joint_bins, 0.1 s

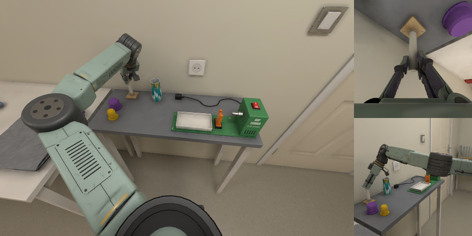R joints -46 102 88 74 110 77 119, 947 161 124, 50 29 -82, -50 86 0, 20. Torso joints 592. Base. Head -8 46. Camera 236 -11 522, 69 -10 -72, -14 -99 0

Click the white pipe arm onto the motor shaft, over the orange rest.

128 128 128 128 128 128 128 0 128 128 128 128 128 128
